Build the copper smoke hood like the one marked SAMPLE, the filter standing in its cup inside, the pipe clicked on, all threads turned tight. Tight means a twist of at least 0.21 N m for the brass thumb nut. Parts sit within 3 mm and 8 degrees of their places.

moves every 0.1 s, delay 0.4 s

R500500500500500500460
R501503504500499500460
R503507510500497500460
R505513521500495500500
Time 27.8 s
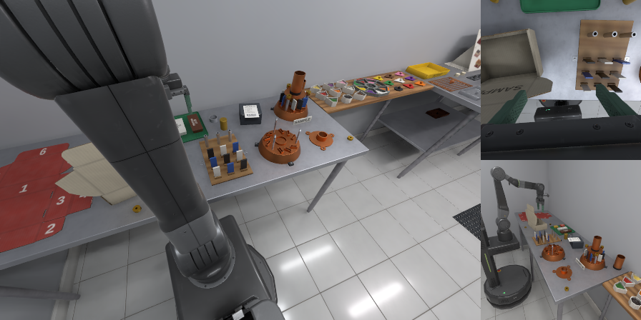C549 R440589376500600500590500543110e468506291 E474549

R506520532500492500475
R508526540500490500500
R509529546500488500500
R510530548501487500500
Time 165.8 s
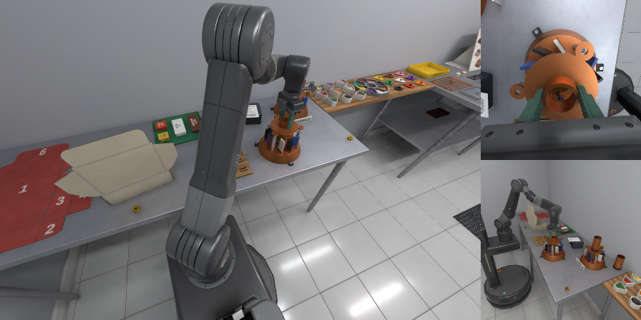C549 R547621406500600500538500407051e497524337 E474549

R499505499
hold
hold
hold
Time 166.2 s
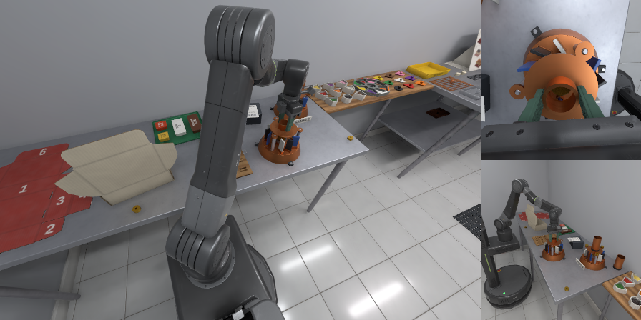C549 R547625406500600500538500407051e498525339 E474549

R500500499500499500510
R500500499500499500508
hold
hold
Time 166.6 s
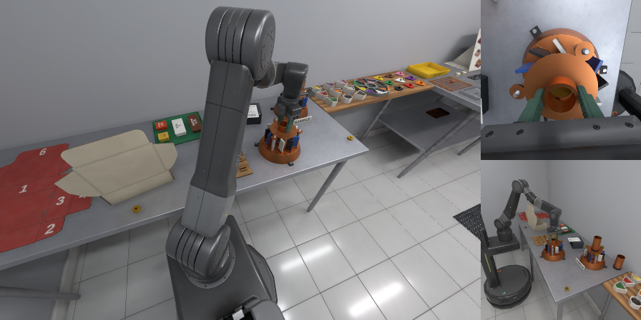C549 R547626406500600500538500407051e498525339 E474549

hold
R499499499
hold
hold
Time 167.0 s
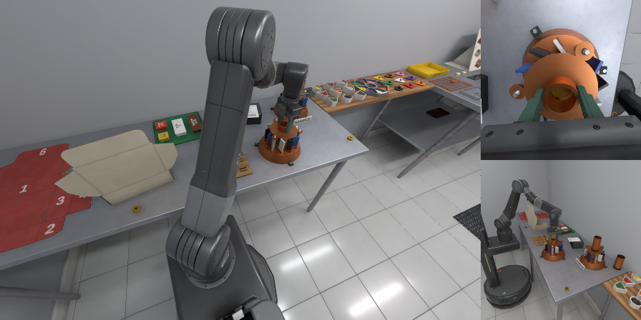C549 R547626406500600500539500408055e498525339 E474549

hold
R499490499
R499480499
R495468499
R488461498500499500484
R473466498500498500500
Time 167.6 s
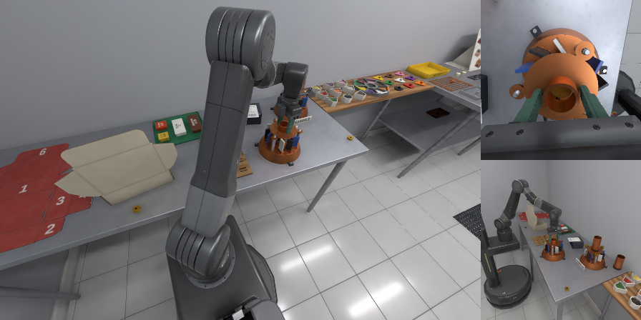C549 R547626406500600500539500408059e497525339 E474549

R459479499500497500500
R448495499500496500500
R443505498500495500500
R441510498500495501500
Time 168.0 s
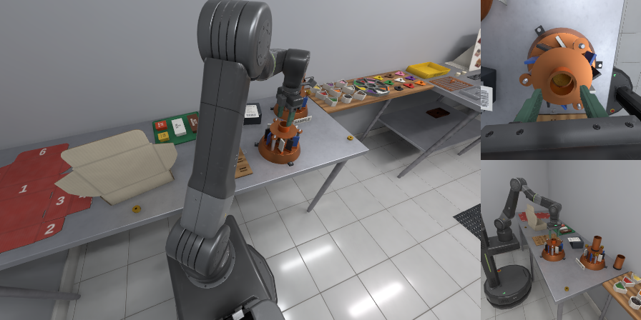C549 R543612406500600500539500408059e492520333 E474549

R440511498500495501500
R440511499500495500500
R440511499500495500500
R441511498500495501500
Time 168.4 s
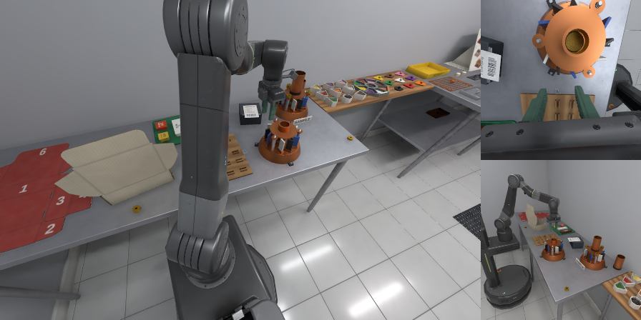C549 R523610406501600500545500410043e485516329 E474549

R441510498500495501500
R440511498500495500500
R440511498500495500500
R441511498500495501500
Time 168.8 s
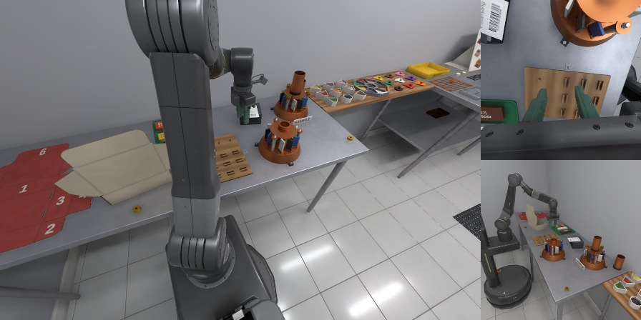C549 R494616406501600500552500415043e473514326 E474549

R441511499501495501500
R441511499501495501500
R441511498500495501500
R441511498500495501500
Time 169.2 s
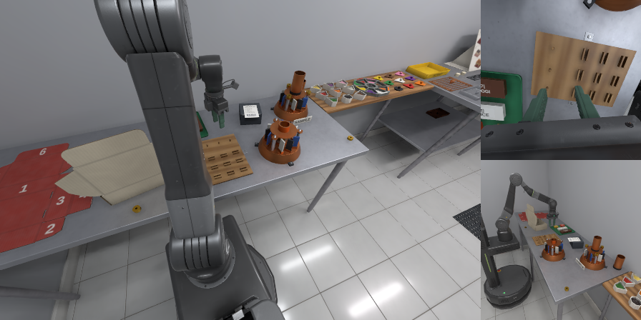C549 R468621406501600500558499419043e463515327 E474549

R441511499500495500500
R442510499500495500500
R442511498500495501500
R442511498500495501500
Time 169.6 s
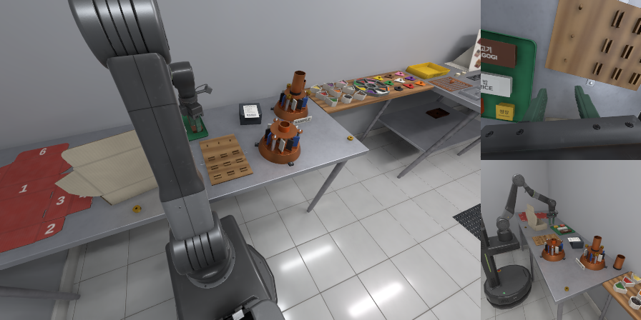C549 R442626406500600500564500424043e453518329 E474549

R441510499500495501500
R441510499500495501500
R442511499501495501500
R442511499501495500500
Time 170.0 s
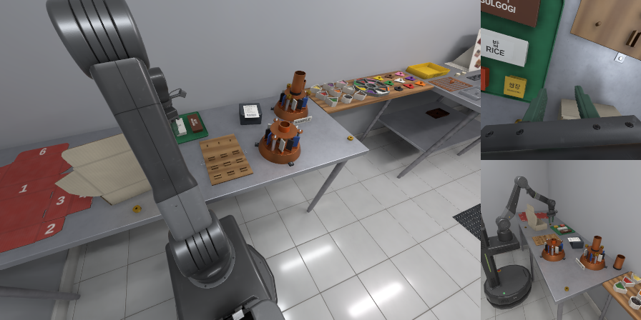C549 R416631405501600500570500429043e440523333 E474549

R444512498500495500500
R452517498500495501500
R464520499500497501500
R481519500
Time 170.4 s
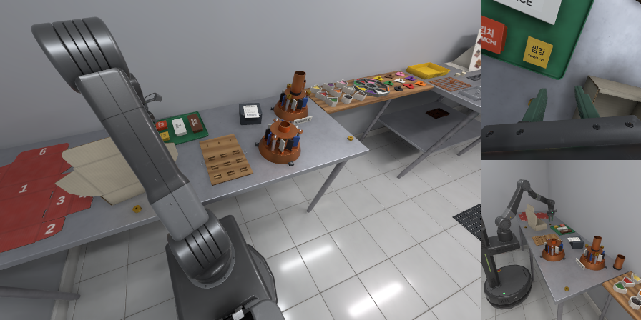C549 R393636406500600500575500434043e430529335 E474549

R493516500500499501500
R500509500
hold
hold
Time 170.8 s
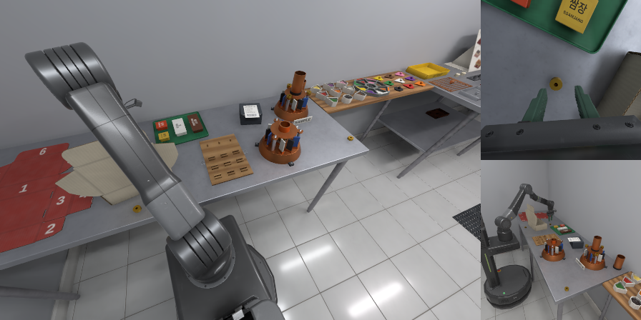C549 R371644405501600500579499439043e415540339 E474549

hold
hold
hold
R502499500
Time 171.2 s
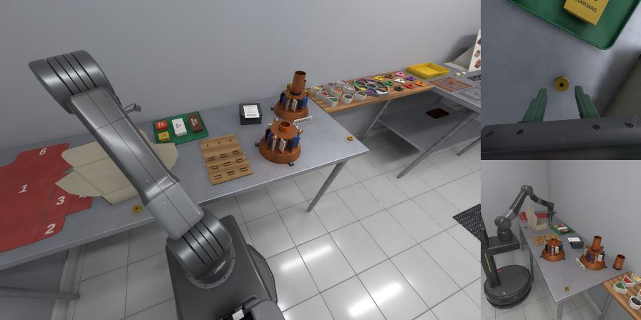C549 R370648405500600500579500439043e415541339 E474549

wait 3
R502509499
R502518499
R501521499
R501517499
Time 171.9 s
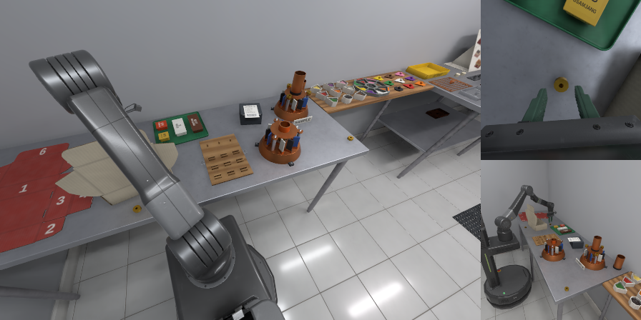C549 R370648406500600500579500439043e415541339 E474549

R501510499
hold
hold
R501499500500500500478
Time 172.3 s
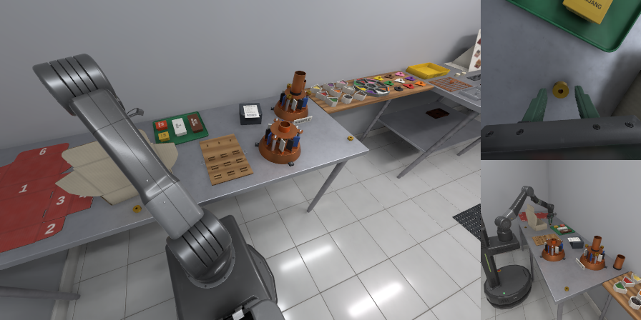C549 R371654405500600500579500439043e413544341 E474549

hold
hold
hold
hold
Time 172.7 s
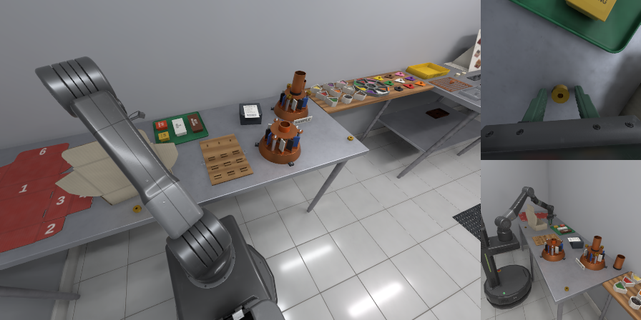C549 R371657405500600500579500439043e413545342 E474549

hold
hold
hold
R501490499
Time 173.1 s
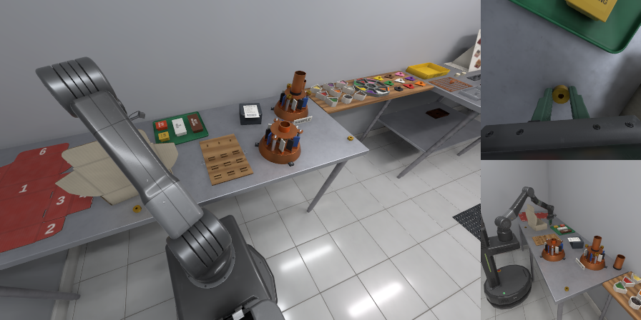C549 R371657406500600500579500439025e412545342 E474549

R504480499500499500500
R513470499500494500500
R524466498500488500500
R539471497500480500500
R552480495500473500500
R559485495500470500500
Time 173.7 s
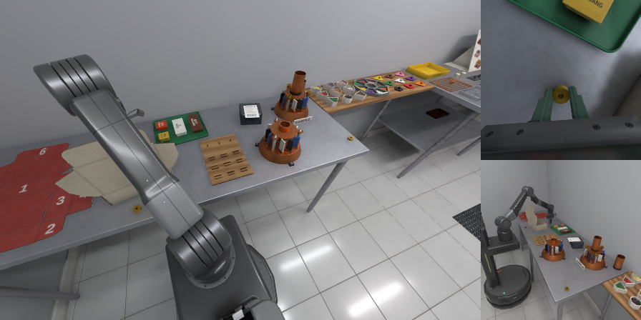C549 R372652405500600500581500441025e416541340 E474549

R560486495500470500500
R560487496500469499500
R560488496500469499500
R560488495500469499500
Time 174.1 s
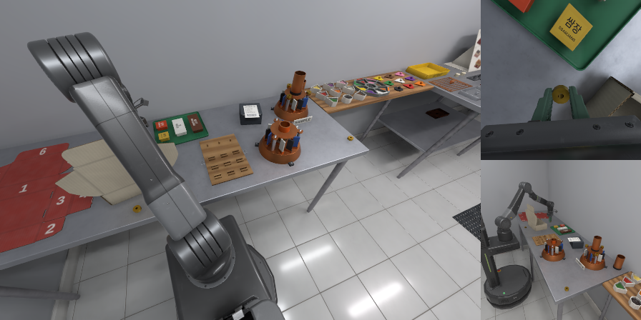C549 R387641404500600500594500465025e425532336 E474549

R559487495500469499500
R559487495500469499500
R559488495500469500500
R559488495500469500500
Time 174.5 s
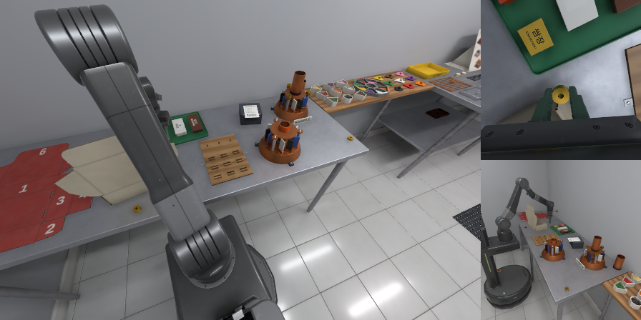C549 R413636402500600500599500511025e440523332 E474549

R560487496500469499500
R560487496500469499500
R559488495500469499500
R559488495500469499500
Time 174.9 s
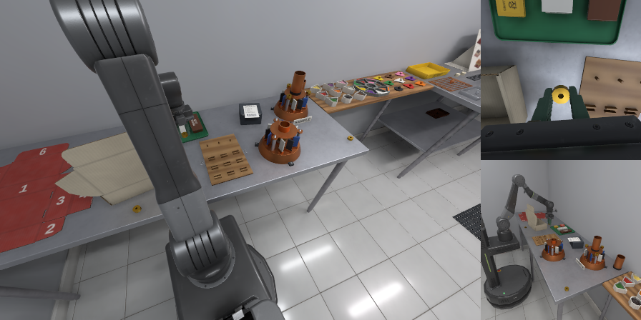C549 R442630400499600500580501560025e456515326 E474549

R559487495500469499500
R559487495500469499500
R559487496500469499500
R559487496500469499500
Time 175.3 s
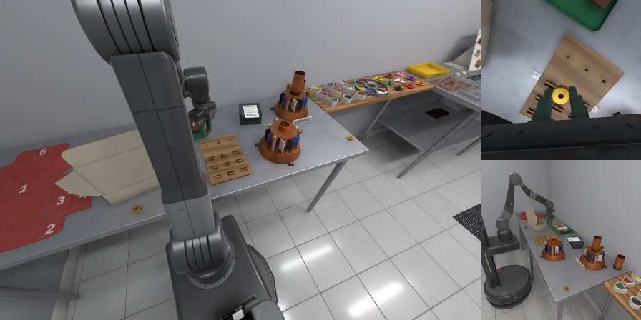C549 R465626398499600500550500587025e464513322 E474549

R559487496500468500500
R559487496500468500500
R559488496500469499500
R556489496500471499500
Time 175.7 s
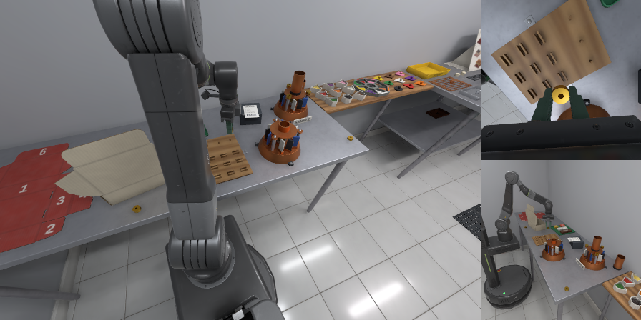C549 R490620396500600500505500600025e473512320 E474549

R551491496501473499500
R540502496500479499500
R527513497500485499500
R513518499500492500500
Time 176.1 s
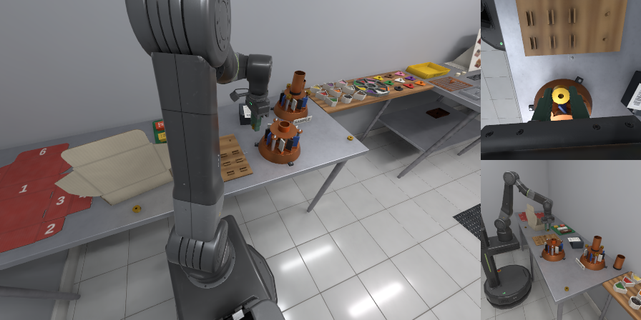C549 R516615394499600500459500591025e481512320 E474549

R504516499500497500500
R500509499
R499503499
hold
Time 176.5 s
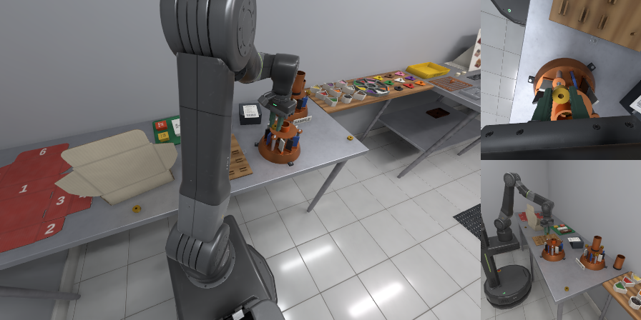C549 R534616392500600500432500573025e488515324 E474549

hold
hold
hold
R498499499
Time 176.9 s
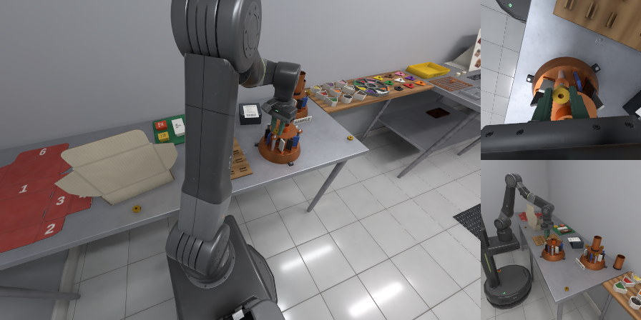C549 R536621392500600500430500571025e490516326 E474549

hold
R498499499
hold
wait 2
R500503499
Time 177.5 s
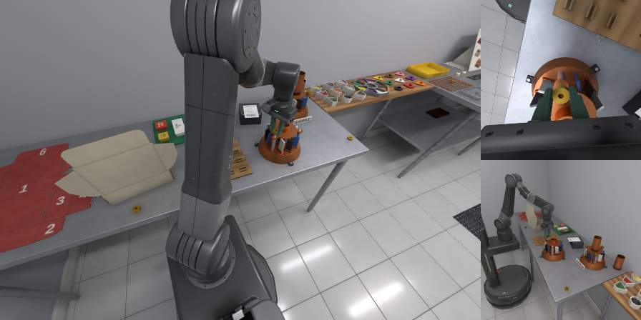C549 R535621392500600500430500571025e490516326 E474549

R500506499
R500507499
R499505499
R499505499
R499505499
R500503499
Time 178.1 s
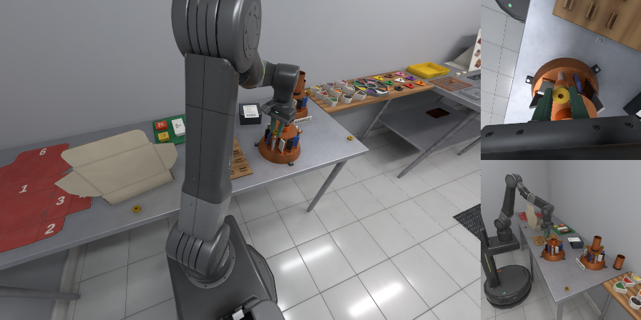C549 R535623392500600500430500571025e490516327 E474549

hold
hold
R500500499500517500500
R500500499500536500500
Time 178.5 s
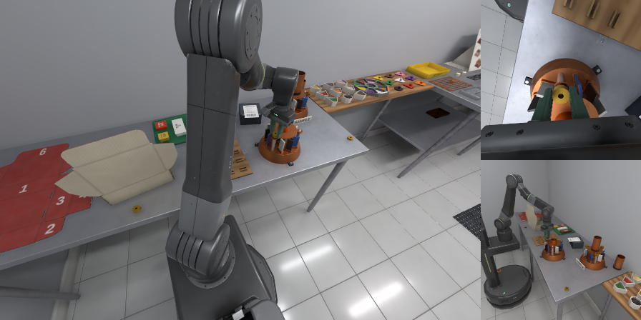C549 R535625392500600500430500571025e490517328 E474549

R500500499500548500500
R500500499500555500500
R500500499500558500500
R500500499500559500500
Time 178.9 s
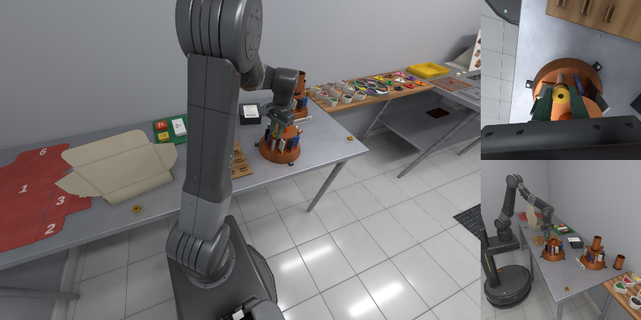C549 R535625392500600500443500582025e491517328 E474549

R500500499500559500500
R500500498500559500500
R500500498500560500500
R500500498499560500500
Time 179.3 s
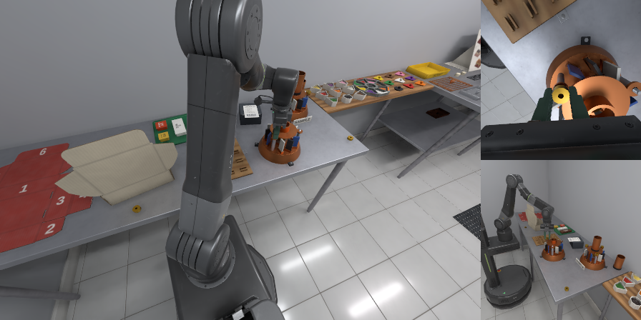C549 R535625392500600500532500595025e491517328 E474549

R500500498499559500500
R500500498500559500500
R500500498500559500500
R500500498500559500500
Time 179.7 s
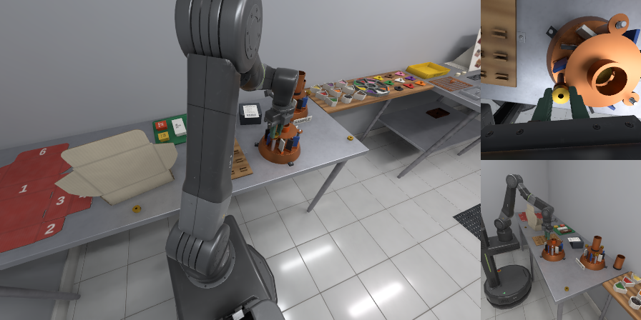C549 R535625392500600500590500544025e491517328 E474549

R500500498500559500500
R500500498500559500500
R499500498500560500500
R499501498500560500500
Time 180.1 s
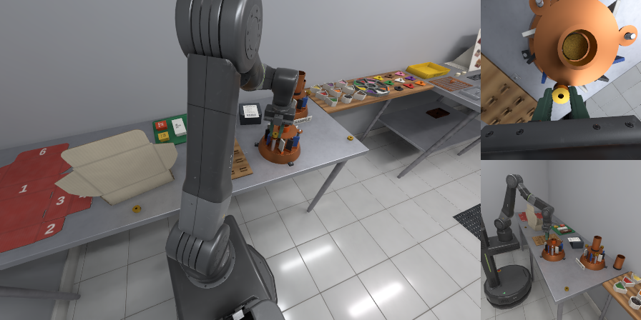C549 R535625392500600500591500459025e491517328 E474549

R499501498500559500500
R499501499500558500500
R499500499500559500500
R500500499500559500500
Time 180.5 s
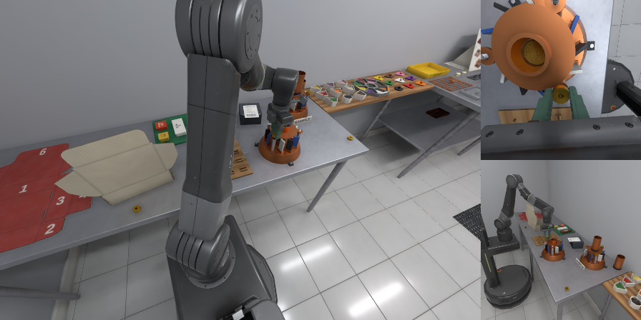C549 R535625392500600500525500403025e490517328 E474549

R500500499500558500500
R500500499500557500500
R500500499500551500500
R500500499500542500500
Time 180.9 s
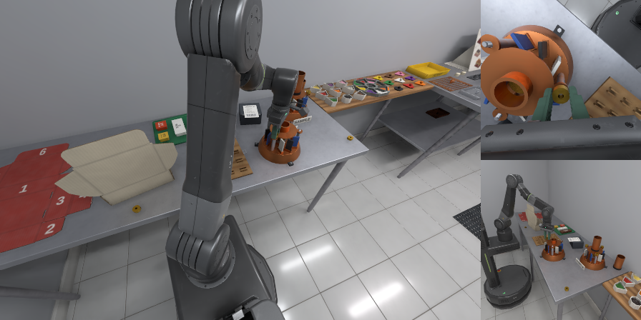C549 R535625392500600500432500426025e491517328 E474549

R500500499500525500500
hold
hold
hold
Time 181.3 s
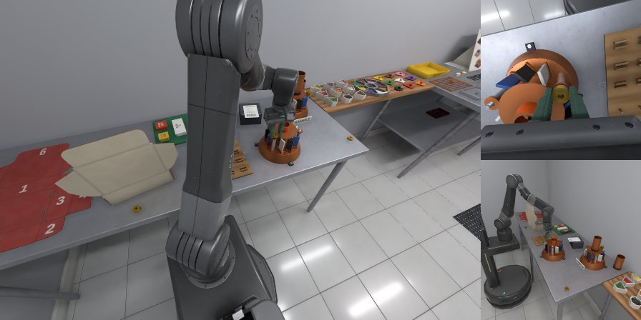C549 R535625392500600500400500493025e491517328 E474549

R500501499500500500510
R500501499500500500509
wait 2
R499499499
hold
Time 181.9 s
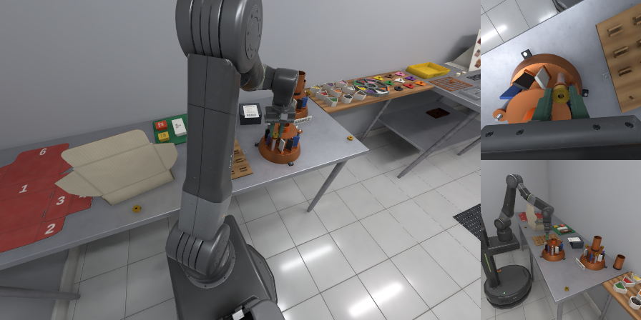C549 R535625392500600500400500501025e491517328 E474549

R499499499500490500500
R499499499500474500500
R499499499500459500500
R499499499500448500500
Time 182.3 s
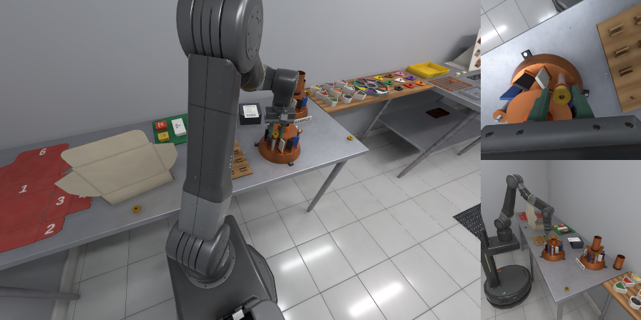C549 R535626392500600500400500501034e491517328 E474549

R499499499500443500500
R500499499500442500500
R500499499500442500500
R500499500500442500500
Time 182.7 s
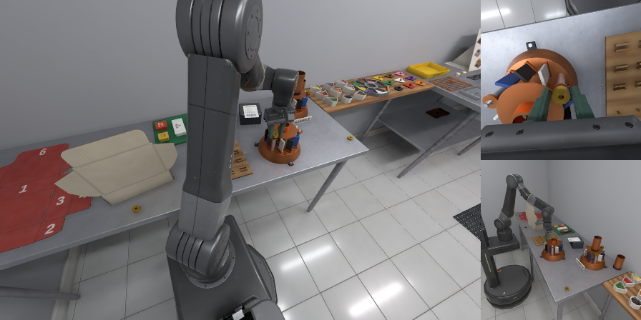C549 R535626392500600500410500456034e491517328 E474549

R499499500500441500500
R499499499500441500500
R499499499500442501500
R499499499500442501500
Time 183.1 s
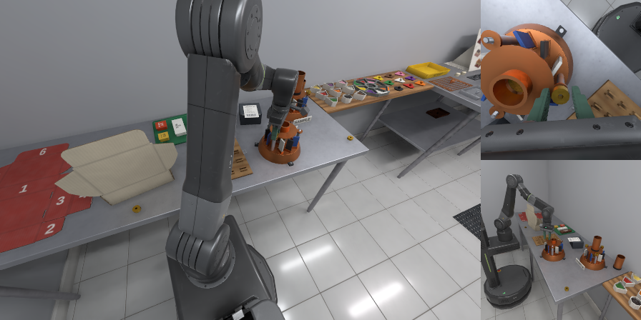C549 R535626392500600500466500406034e490517328 E474549

R500500499500441500500
R500500499500441500500
R499499499500442500500
R499499499500442500500
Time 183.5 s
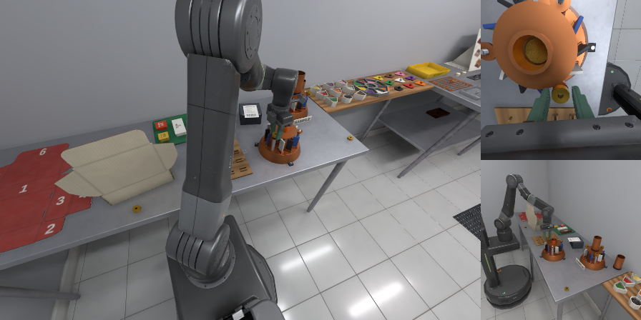C549 R535625392500600500551500414034e490517328 E474549

R499499499500442500500
R500499499500441500500
R500499499500441500500
R499499499500442500500
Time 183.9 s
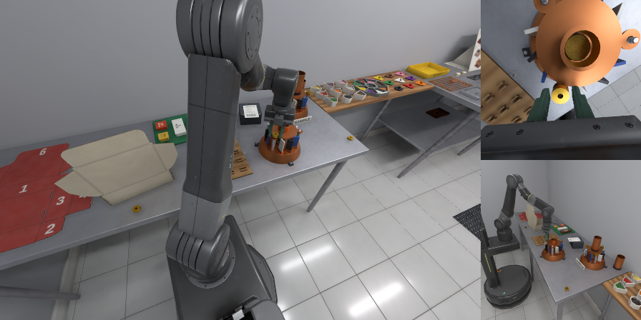C549 R535625392500600500599500485034e491517328 E474549

R499499499501442500500
R499499499501441500500
R500499499500441500500
R499499499500442500500
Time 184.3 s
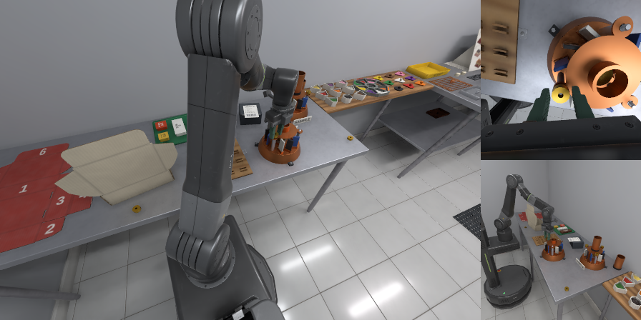C549 R535625392500600499566500575034e490517328 E474549

R499500499500446500500
R499499499500452500500
R500499500500467500490
R500499500500485500500
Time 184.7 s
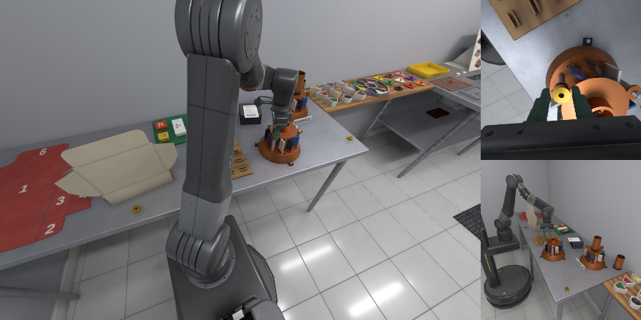C549 R535625392500600500494500600034e490517328 E474549

hold
hold
hold
hold
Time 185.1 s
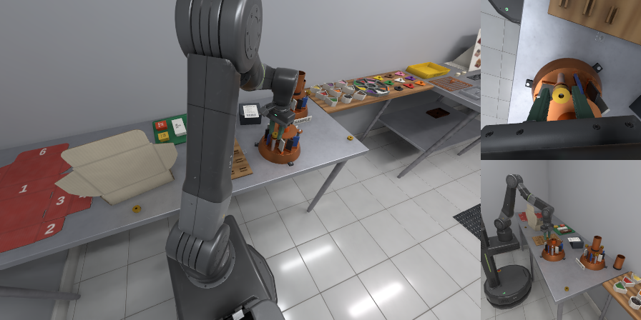C549 R535625392500600500430500572034e490517328 E474549

R499500498500509500500
R499500498500526500500
R499500498500541500500
R499500498500552500500
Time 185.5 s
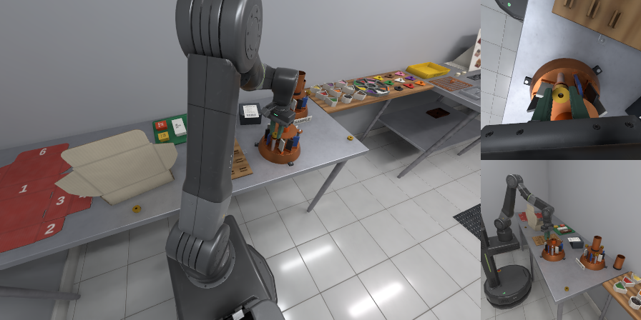C549 R535625392500600500430500571026e491517328 E474549

R499500498500557500500
R499500499500559500500
R499500499500559500500
R499500499500559500500
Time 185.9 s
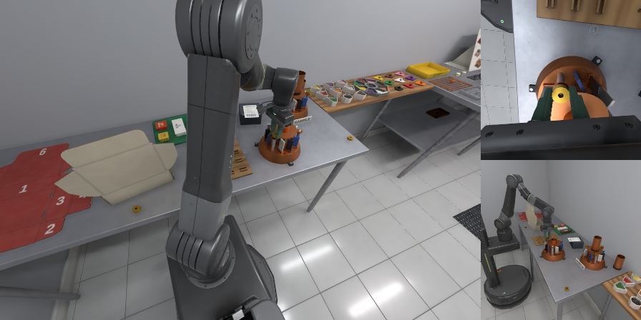C549 R535625392500600500467500595026e490517328 E474549

R499500499500559500500
R499500499500559500500
R500500499500558500500
R500500499500558500500
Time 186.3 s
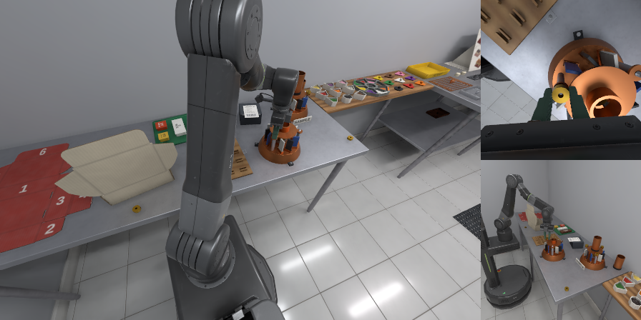C549 R535625392500600500543500590026e490517328 E474549

R500500499499559500500
R500500499499559500500
R500500499500558500500
R500500499500558499500
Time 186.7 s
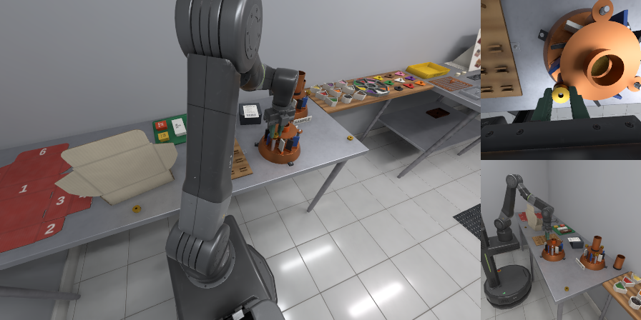C549 R535625392500600500599500513026e491517328 E474549

R500500499500559499500
R500500499500559499500
R500500499500559500500
R500500499500559500500
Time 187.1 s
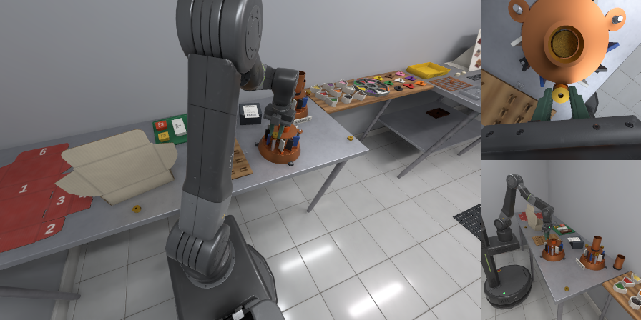C549 R535625392499600500580500440026e491517328 E474549

R500500499500558499500
R500500499500558499500
R500500498500559499500
R500500498500559499500
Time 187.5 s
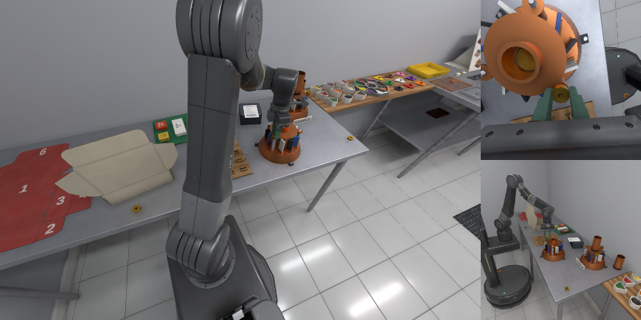C549 R535625392500600499503500400026e491517328 E474549

R500500498500554500500
R500499498500547500500
R500499498500534499500
R500499498500516499500
